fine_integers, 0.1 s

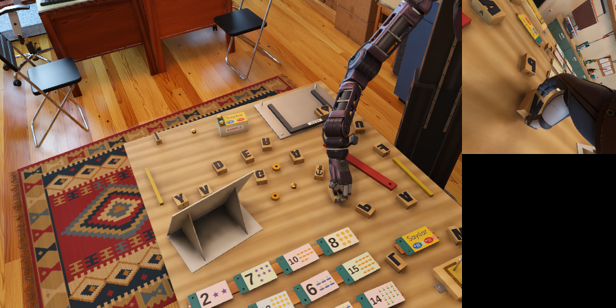R 565 -309 31, 14 -18 -97, 79 62 0, 45, tips 13 11 104, 20 69 105, 6 69 105, -9 34 48, -18 34 43. Base. Camera 1416 -252 1005, -65 -31 -70, -37 92 -7
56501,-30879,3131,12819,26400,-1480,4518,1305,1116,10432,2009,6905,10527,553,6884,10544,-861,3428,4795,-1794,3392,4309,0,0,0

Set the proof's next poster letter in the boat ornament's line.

54435,-31922,6085,12760,26418,-1479,3020,1401,2713,10165,1961,6174,10529,530,6040,10405,-858,3526,4696,-1792,3490,4310,-17,-13,0
